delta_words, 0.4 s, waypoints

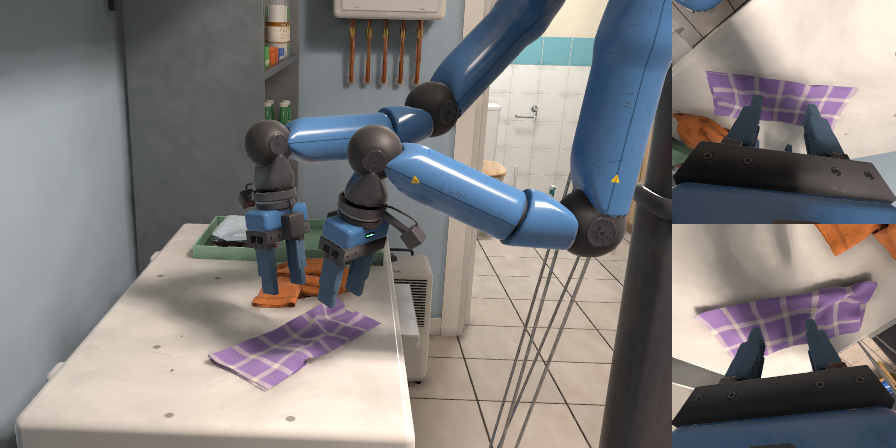R -74 408 1033, 12 99 -10, 66 0 75, 52. L 17 388 949, -18 97 15, -66 0 -75, 52. Base. Camera 502, 1 29 96, 100 -2 0

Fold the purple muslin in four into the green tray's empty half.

R left 1 down 62 near 1 ccw 1 L right 3 down 55 away 1 ccw 2 B500500500
